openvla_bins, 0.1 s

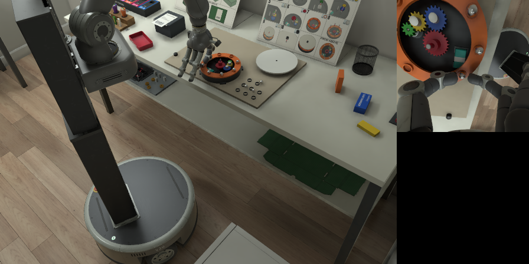R 20 -307 1607, 9 69 72, -61 60 -51, 18, tips 0 -22 158, 30 121 160, 0 19 160, -30 122 160. Base. Camera 1847, -9 -69 -72

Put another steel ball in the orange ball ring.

130 125 123 128 128 128 30 128 128 128 128 128 128 128 128 128 128 129 127 128 128 128
